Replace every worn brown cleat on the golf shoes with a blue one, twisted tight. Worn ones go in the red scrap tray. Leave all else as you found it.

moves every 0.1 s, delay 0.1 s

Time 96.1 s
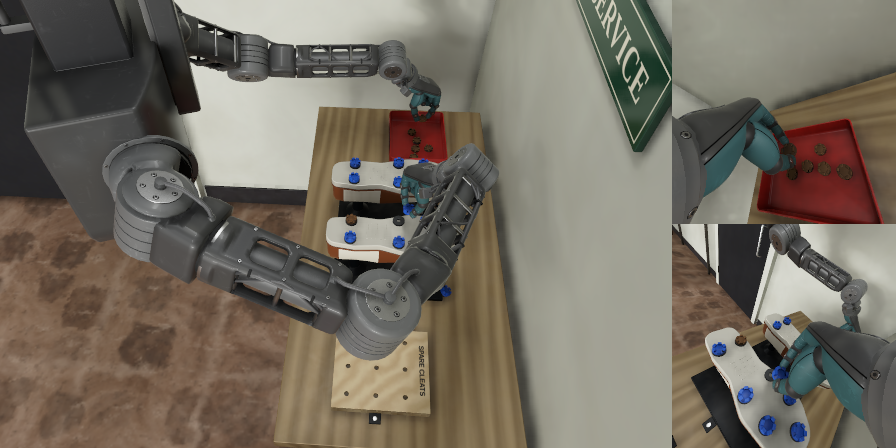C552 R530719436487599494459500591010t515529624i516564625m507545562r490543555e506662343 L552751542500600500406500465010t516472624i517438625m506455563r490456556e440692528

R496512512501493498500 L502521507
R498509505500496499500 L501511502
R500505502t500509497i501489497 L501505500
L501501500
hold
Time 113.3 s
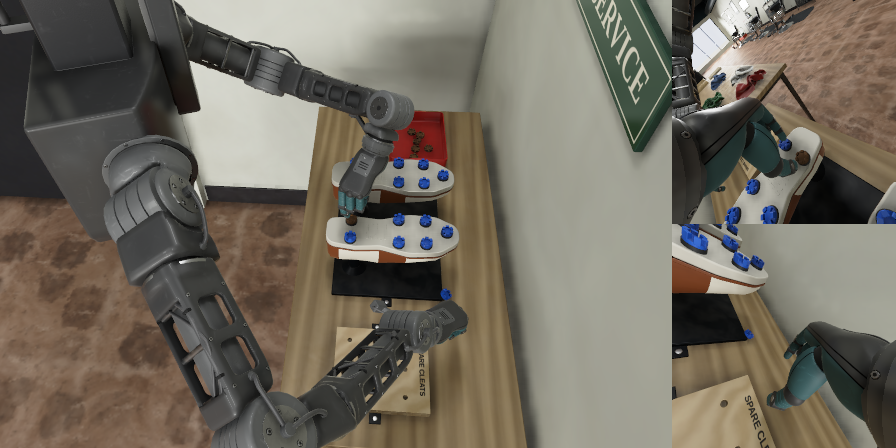C552 R550754379509599508579487560036t515511625i515582625m506543574r490540566e473666300 L500722436500600500555500583022t515479625i515428626m507457574r490460566e452691513

R538506523499488507500t500510500i500495500
R525506526498486508500t500507500i500495500
R517506527498485509500t500500499i500496500
R512507533498482511500t500502500
R507508545496476513500t500503499i500496499
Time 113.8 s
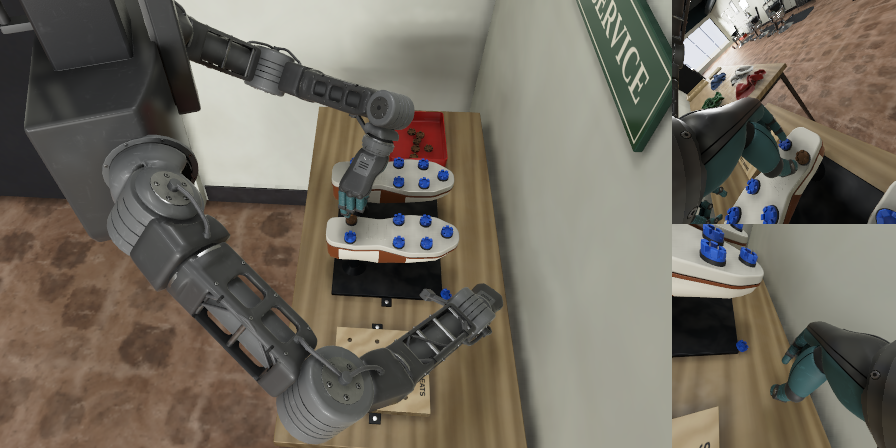C552 R563757391493600506564500577024t515519624i515573625m506543574r490540566e490670317 L500722436500600500555500583022t515479625i515428626m507457574r490460566e452691513

R500507551496475514500t500502500i500499500
R493507548495478512500t500503500i500496500
R491506534496485508500t500499500i500501500
R491506522497491504500
R494505512498495502500
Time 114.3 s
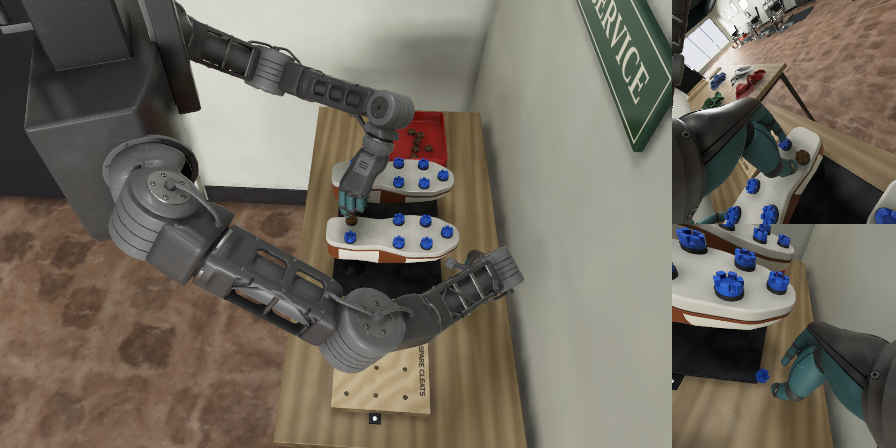C552 R560760411476597494534514593021t515522624i516572625m506543574r490540566e500676341 L500722436500600500555500583022t515479625i515428626m507457574r490460566e452691513

R497504506
hold
hold
hold
hold
R497506499500501500500 L499506501
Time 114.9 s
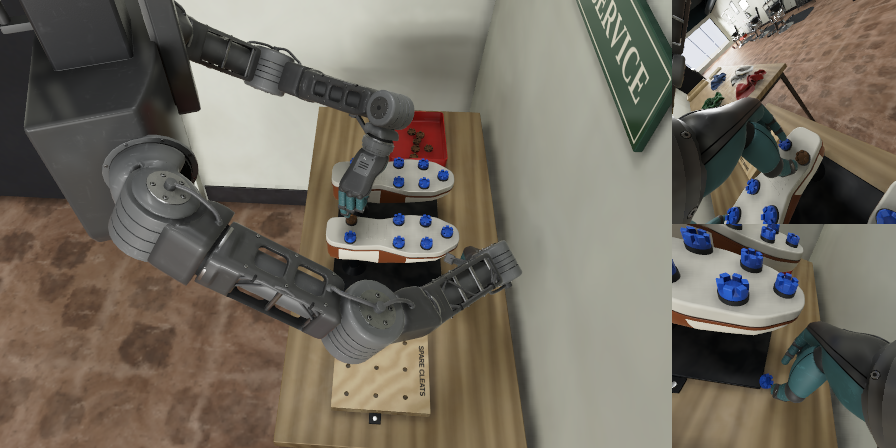C552 R559761413476597492532516593022t515521624i515572625m506543574r490540566e500676343 L500722436500600500555500583022t515479625i515428626m507457574r490460566e452691513

R495512498500501499500 L498513501
R493517498499502499500 L497519502
R493517499499502499500t500504500i500497500 L497520502t500494500i500507500
R495516499 L498518501
R497513499t500504500i500497500 L499515500i500507500
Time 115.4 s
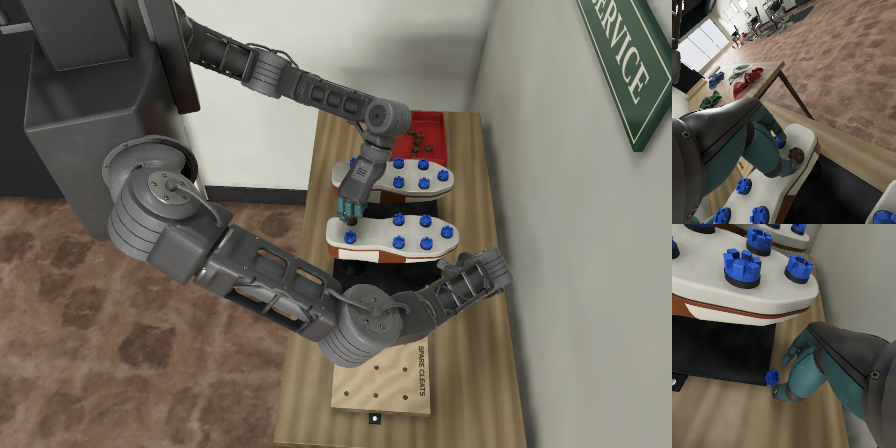C552 R557768412476597492535516592019t515523624i516571625m506543574r490540566e499679343 L499729437500600500555500583018t515476625i515431626m507457574r490460566e450694514

R498509499t500503500i500497500 L500510500t499495500i500507500
R498506500t500503500i500497500 L500506500t499498500i500507500
Ri499496500 Li500504499
Rt499503500 Lt501491497i502511496m500500499r500500499
Rt500503500i500496500 Lt502482494i503517493m500500497r500500497
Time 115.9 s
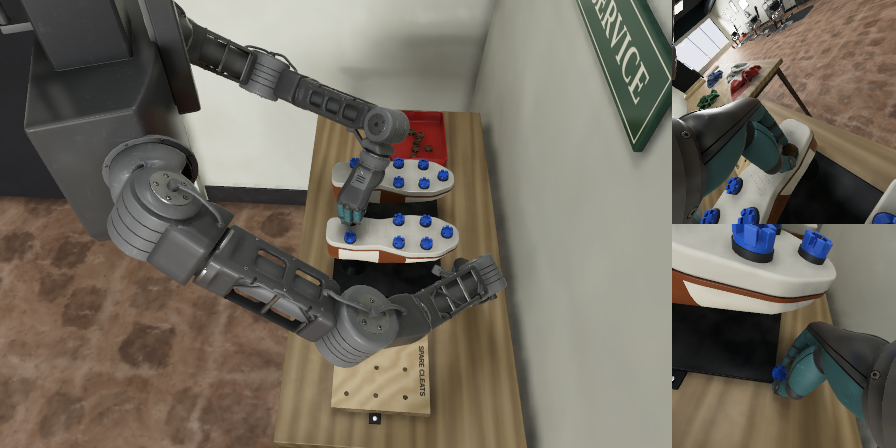C552 R556771412477597492535516592013t515527624i515567625m506543574r490540566e498681344 L499733437500600500555500583012t515474625i515437626m507456574r490460566e449694513

Rt500503500i500496500 L500501501t503477493i504521492
Rt500499500i500499500 Lt502478493m500500497r500500497
Rt501507498i501493498m500500499r500500499 Lt502481494i503519493m500500497r500500497
Rt501515495i502485495m500500497r500500497 Lt502479493i503521492m500500497
Rt502521493i503481493 L499500501500496500500m500500497r500500497
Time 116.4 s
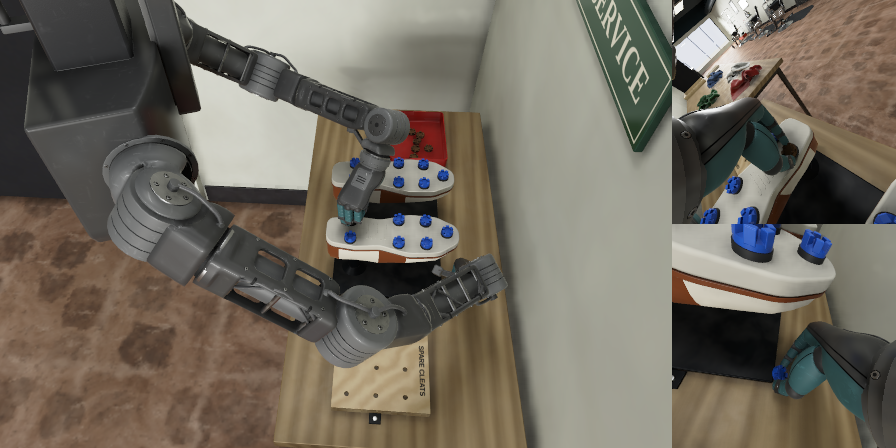C552 R556771412477597492535516592010t515529624i516564625m506543574r490540565e498681344 L499733437500600500555500583010t515472624i516438625m507456570r490459561e449694513

R500500500m500500497r500500497 L500500501500488500500m500500497
Rt502519494i503481493m500500497r500500497 L499500501500480500500m500500497r500499497
Rm500500497 L500500501500476500500
Rm500500497r500500497 L500500500500474500500t505480494m500500497r500499498
L501500500500473500500
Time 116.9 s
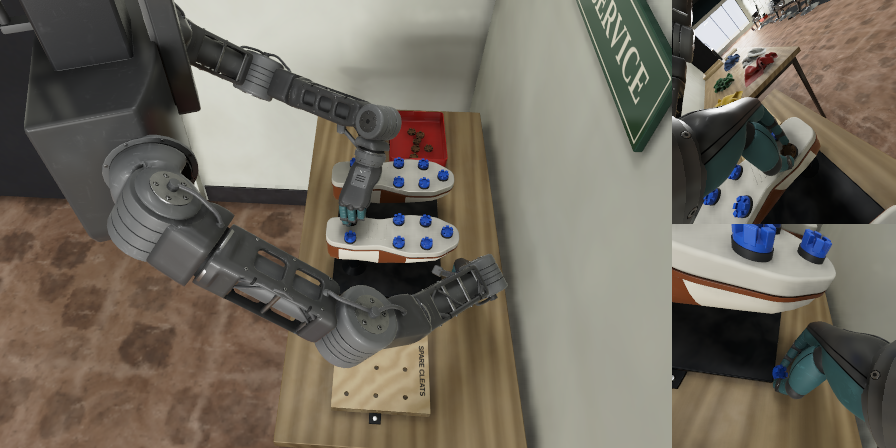C552 R556771412477597492535516592008t515530624i515564625m506543569r490540561e498681344 L499733437500600500530500595009t512471624i517438625m507456565r490459557e442698518

R501498500m500500497r500501497 L501500500500470499500t508480494m500499498r500499499
R502493500 L501500500501464499500t510479493
R504487501500500499500m500500497r500501498 L501500501501456499500
R505481502 L502500501501447500500t511479493r500499500
R505475503 L501500501500442500500
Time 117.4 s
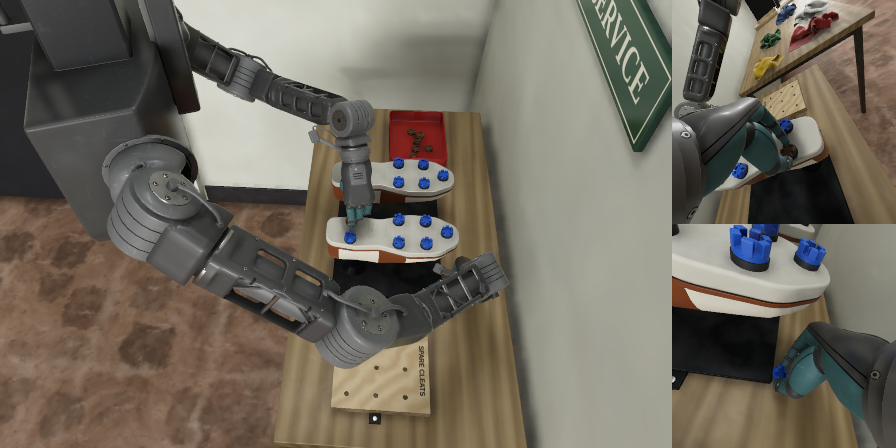C552 R557768412477597492535516592008t515530624i515564625m506543565r490542557e499679342 L500732437500600501468500595010t514472624i517438625m507455563r490457556e429703522

R506468503m500501499r500501499e507484492 L500501500500440500500
R509461502e507480491 L499501500500443499500
R509456503e507480492 L499500499501448499500
R507454504e506480492 L499500499501458500500t504479494i502520493
R504454506 L500499499501469500500
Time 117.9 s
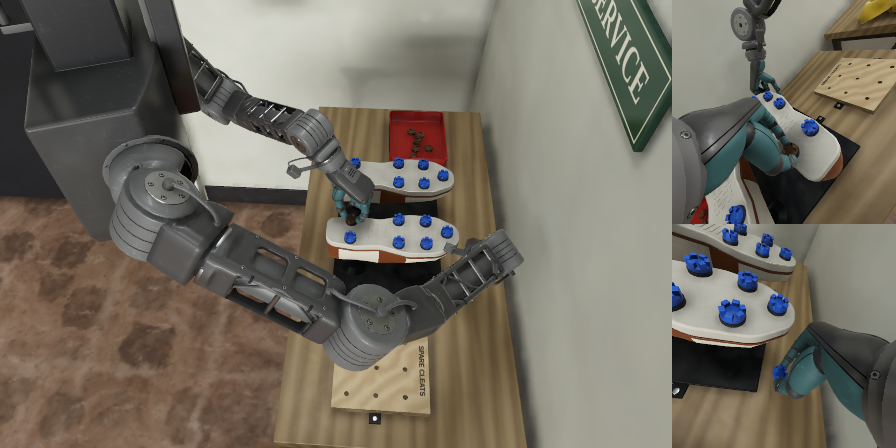C552 R561750413477597492535516592009t515530624i515564625m506544563r490543556e502670338 L500732438500600500404500528011t518472624i517438625m507455563r490457556e418714508

R500454507500498500500 L500497499500481500500
R494455510500495499500 L500493498500491500500t501478493
R486460512500489497500 L503486502
R477467513500483495500 L507480510t500482495i503517494
R470476514500477493500 L514477524501501500500t499489497i502511496r500500499
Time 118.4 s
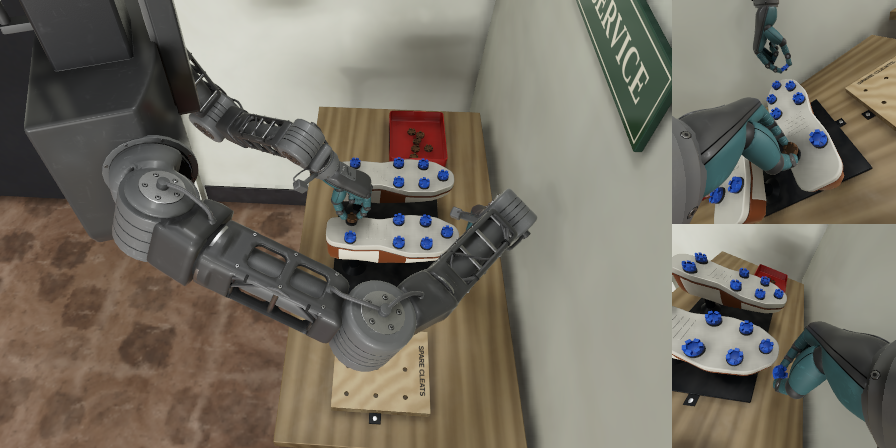C552 R558728418481598490526515595009t515530624i515564625m506544563r490543556e503662334 L501728438500600499400500504010t519472624i515438626m507455563r490457556e420715503

R467482515501475492500e500492494 L521480537501502501500t498491498i501509497
R467488514502473492500 L529484549
R467492513503473493500 L534490557500502500500
R468495511504472493500 L536496561500502500500
R468496511505472493500 L536502562500502500500t500488497i502512497r500500501
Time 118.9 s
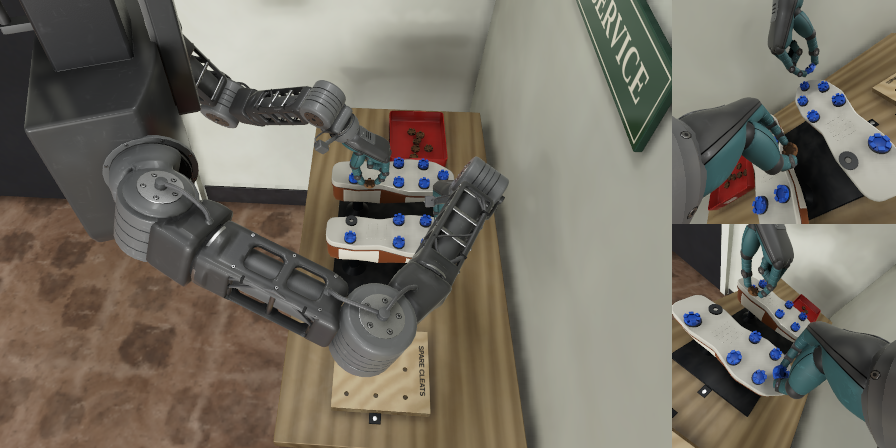C552 R542720425500599489483511598009t515530624i515564625m506544563r490543556e502661331 L514720460500600500400500507011t517473624i515437625m507455563r490457555e424709515

R468497510505472494500 L536507560500502500500t500486496i502514496
R468498510505472494500 L535514560500503499500t500484495i503516494
R468499510506472495500e499503500 L534519559t500482494i503518493
R468500510507472495500e499503500 L533524558500502499500t500480494i503520493
R469501509507473496500e500504503 L533529555500502500500t500479493i503520492
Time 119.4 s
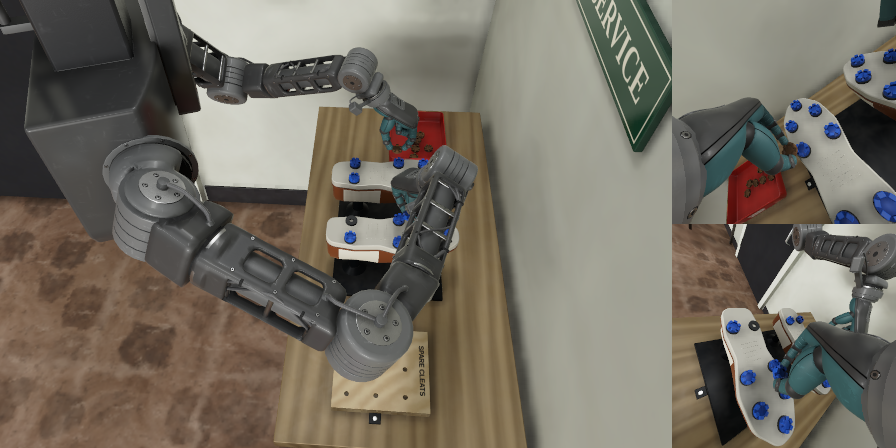C552 R526719431514599502440507580009t515530624i515564625m506544563r490543556e502663331 L532726491500600500401500511011t517472624i515438625m507455563r490457556e426703525

R468502509508473497500 L531535553500503500500
R467502510508473498500 L529540550i504521492
R466502511508473498500 L527545548500502499500
R467503510507476499500 L524545541
R471504509506481499500 L519542533500501499500
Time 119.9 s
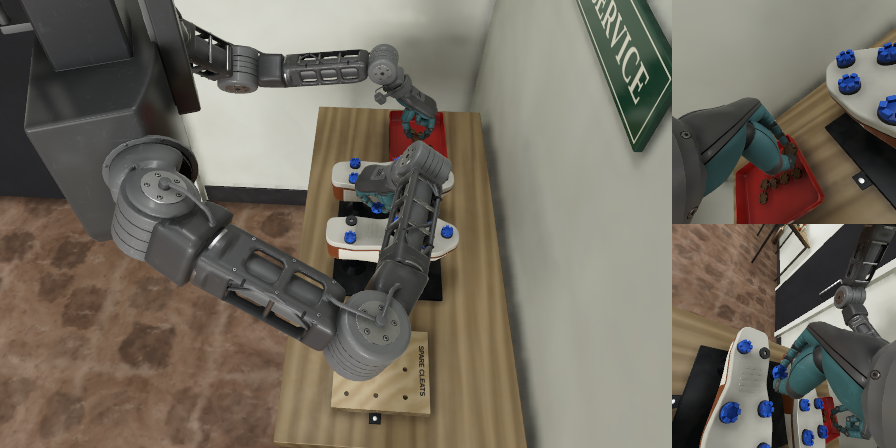C552 R510720437514596523410502544009t515530624i515564625m506544563r490543556e501667333 L547746516499600500401499516010t516472624i516438625m507455563r490457556e434698525

R477505507504486500500 L513533521
R483506505503490500500 L508524512
R490506503502494500500 L505514506
R496505501501497500500 L502508502t501486496i501515495
Lt501491498i500509497r500500499
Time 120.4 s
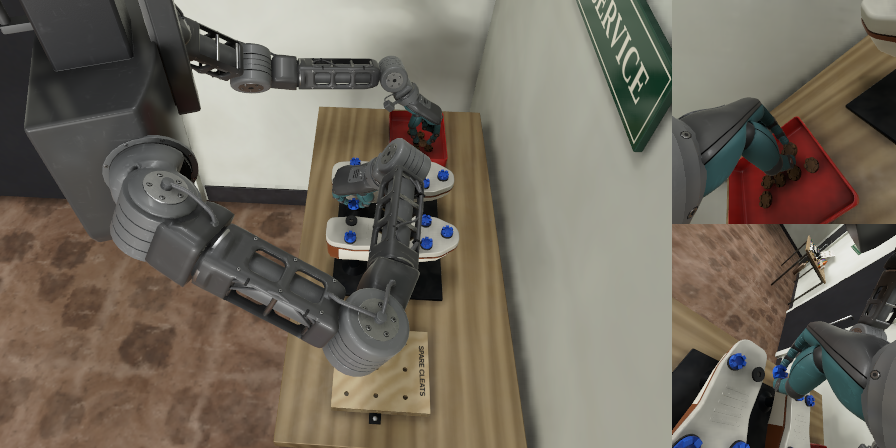C552 R500723440509595531403501526009t515530624i515564625m506544563r490543556e501670336 L552759525500600500401500516010t516472624i516438625m507455563r490457556e440696522

hold
hold
R500507499500500501500 L500506500
R500514498500500502500e499503501 L500512500
R499519498499500502500 L500517500
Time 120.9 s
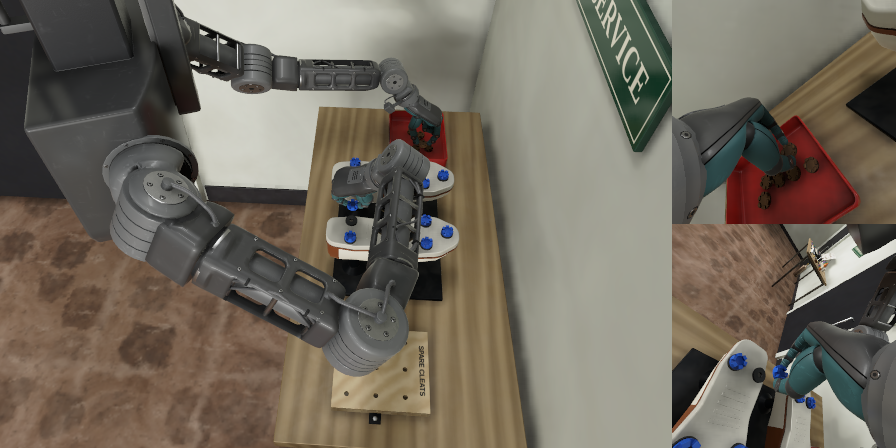C552 R500725439508595531403500525009t515530624i515564625m506544563r490543556e501671336 L552761525500600500401500516011t516473624i515438625m507455563r490457555e441696522

R499518498 L500517500
R499517499500500501500 L500516500
R499514499 L499513500
R500510500 L500509500
R500506500 L500505500t501493498i501507498
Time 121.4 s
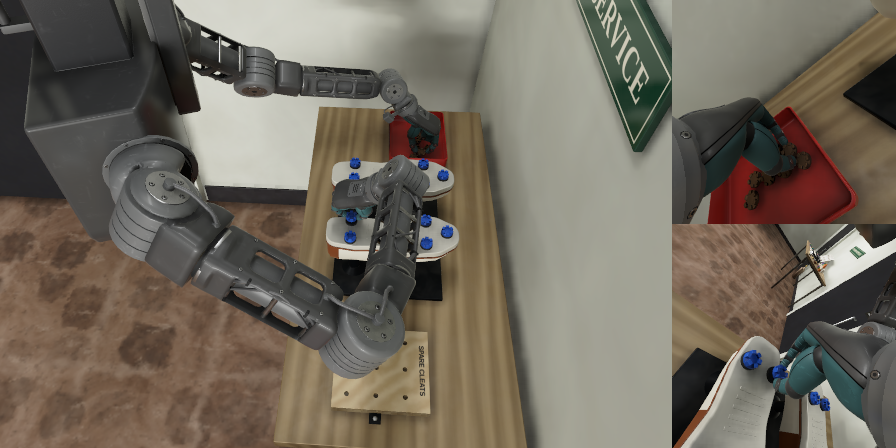C552 R500733439506595531403498525009t515530624i515564625m506544563r490543556e500674336 L552768525500600500401500516011t515473624i515437625m507455563r490457555e443696519

R500504500 Lt500498500i500502500
R500503500500503500500 L499503498t501501500i500499500
R499503500500516500500 Lt500503500i500497500
R499502500500530500500 L500499501t500505500i500495500
R498502500500540500500e488495471 Lt500505500i500493500m500501505r500502504
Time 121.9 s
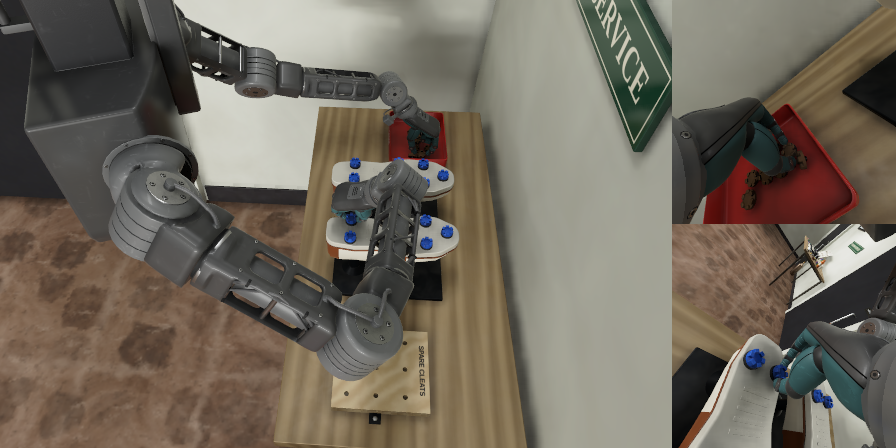C552 R500734439510595530407498538009t515530623i515564625m506544563r490543556e497674332 L552769525500600500401500516015t515475624i515435625m507455563r490457555e443696519

R498503501499544499500 Lt500502500i500495500m500502507r500503506
R498503502500546499500e480512478 L500498500t500501500i500496500m500502508r500503507
R498502502501546500500e467535484 L500496500m499500506r500501506
R498502502501546500500e463543491 L499495500r500500505
R499503502500548500500 L499493501
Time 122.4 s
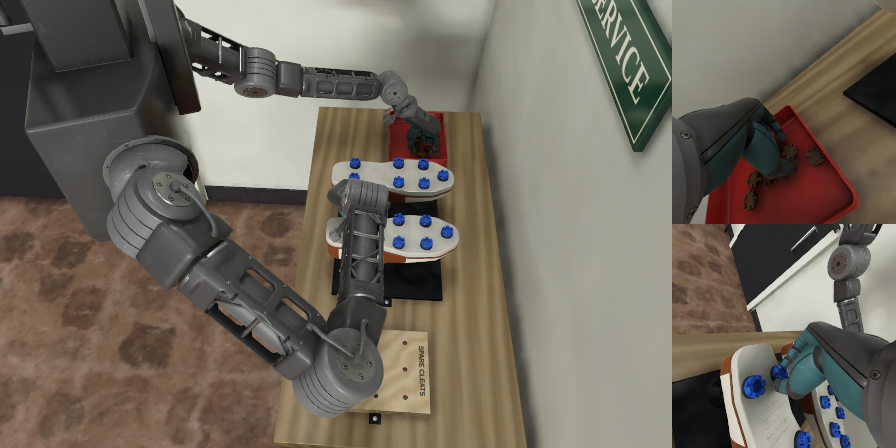C552 R499734439527595514458498591009t514530624i515563624m506544563r490543556e486683322 L552768525500600500401500516021t515479624i515428626m506457572r490460564e442696519

R500502503501551499500 L500488500500501500500m500500502
R501502503501552499500t505520493i503482494m500501499 L500484501
R501502502501549499500 L500481501
R502502502501545500500 L501481501
R502501501500539500500 L501484499
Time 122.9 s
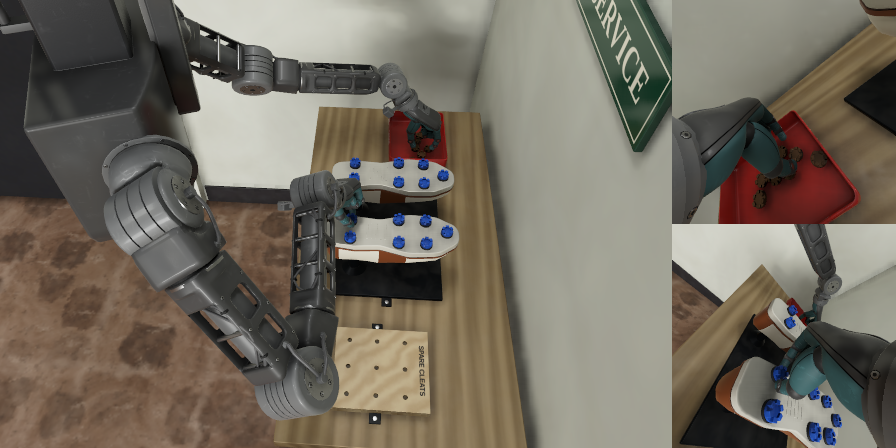C552 R498735440529595490537498593009t511529623i516563624m506545562r490543556e473702333 L552761525500600500401500517022t515479624i515427626m506457574r490460566e440696522

R502502500500534500500t509521494i502484495 L500489499
R502502500499529499500 L500495500
R500501500500525500500t511522493
R500501500500516500500
R499501500t513521493
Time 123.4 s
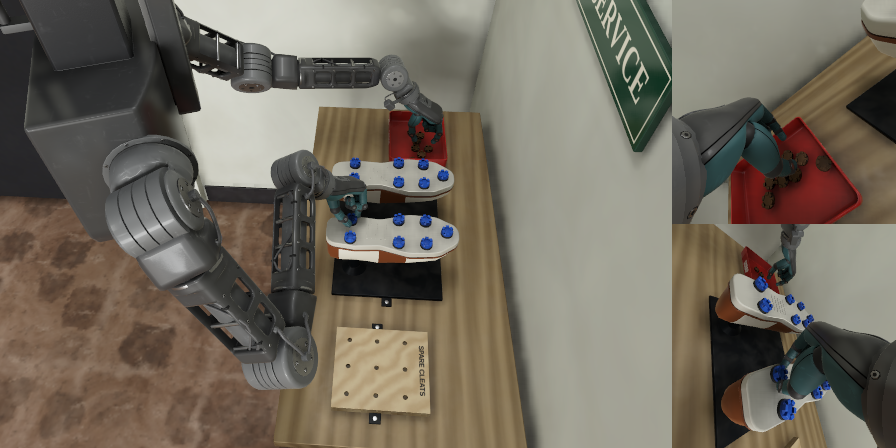C552 R499735440521595478578498563008t508530623i516562624m506545562r490543556e467710346 L552757525500600500401500517022t515479624i515427626m506457574r490460566e440696523

hold
Rt515521493i502485495
hold
Rt508511498i500492498 L499498500
R499500500t499500500i499500500 L499493500
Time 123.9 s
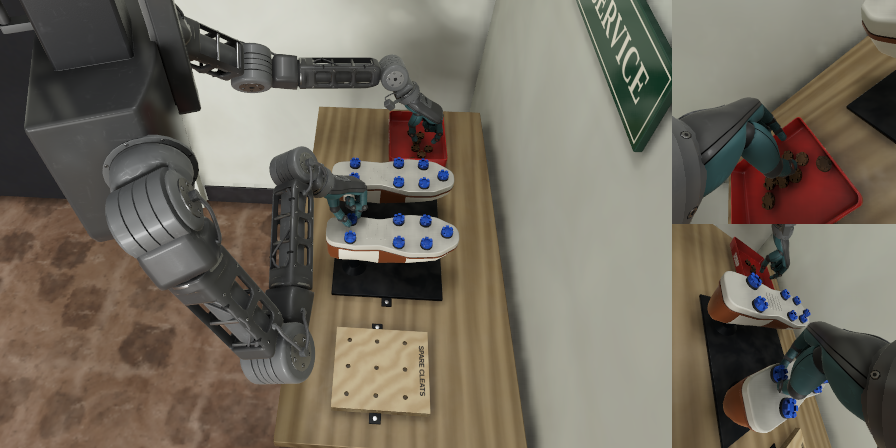C552 R499735440521595477579498561008t508530623i516562624m506545562r490543556e467710346 L552757525500600500401500517022t515479624i515427626m506457574r490460566e440696523

Rt500498500i500502500 L499489500
R499499500t501496500i501504500 L500487500
R500496500t502499500i501500500 L500485500
R500492500t501498500i500501500 L500482500
R500484500501497501500t503495500i499505500m500499505r500499504 L500481500
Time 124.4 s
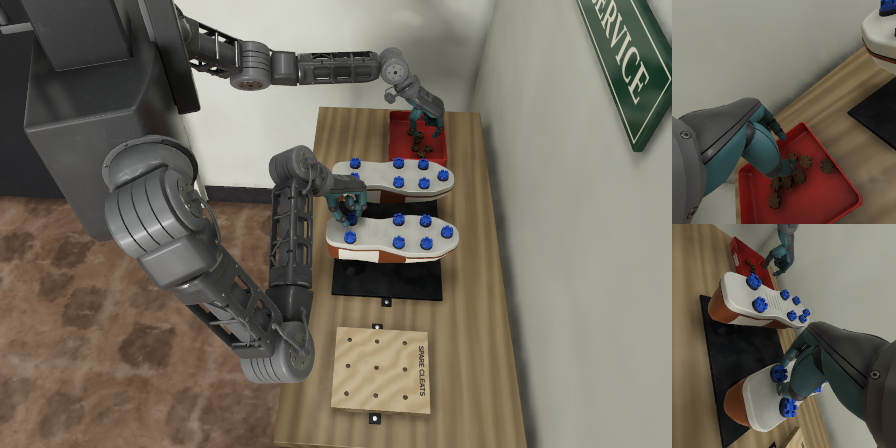C552 R499733440520595477579498561013t508527623i516566625m506545562r490543556e467710347 L552750525500600500401500517022t515479624i515427626m506457574r490460566e439695525

R500476499502490502500t505494501i499507501m500499506r500498506 L500481500
R501467498504481505500t505496501i499505501m500500506r500498507 L500481499
R502460497505473507500m500500506r500499505 L501481499
R501455498506467510500t502489500i500511500m500500505r500500504e525477476 L501481500t500512500i500489500
R501453499506463512500t501487500i500513500m500500502 L500481501t500513500i500488500
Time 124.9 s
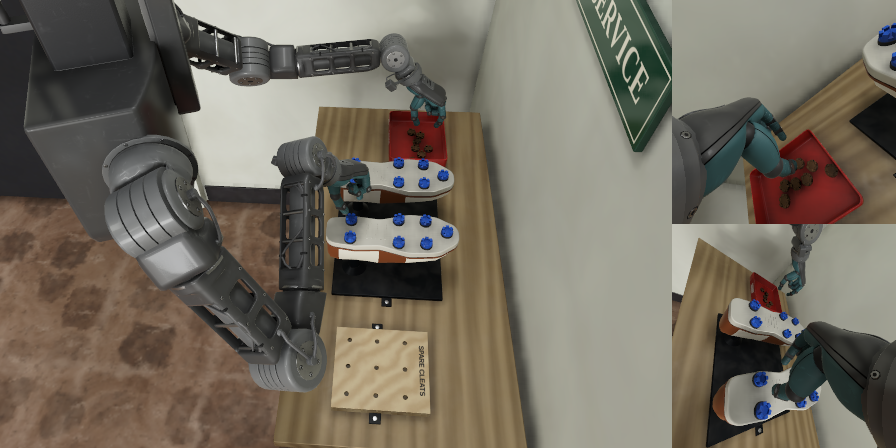C552 R499717440517598490554499584025t514519624i515574626m506544572r490540564e474704340 L552740525500600500401500517025t515481624i515425626m506457574r490460566e439694527

R502454499505464513500t501489500m500500502 L500483501
R501457499503468512500m500499502 L500485500
R501465499501476509500 L500488500
R501474500501484506500 L500490500i500499500
R500485500500491504500 L500493500
